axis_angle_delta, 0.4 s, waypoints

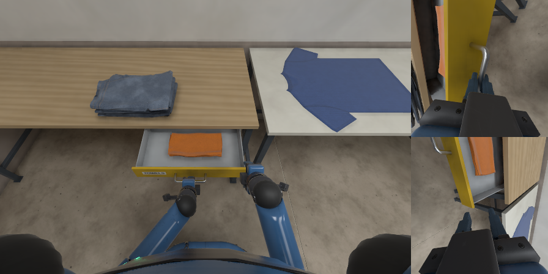R 417 -163 876, 67 1 -74, 74 0 67, 41. L 439 68 715, 70 0 -71, -71 0 -70, 12. Base. Head 0 55. Camera 101 0 1545, 58 0 -82, 0 -100 0

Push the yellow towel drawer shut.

right position: 0.1 0.0 0.0
left position: 15.6 -0.1 0.1; rotation: 0.70 -0.71 0.09 0.4; gripper: 0.0
head: 0.1 0.0
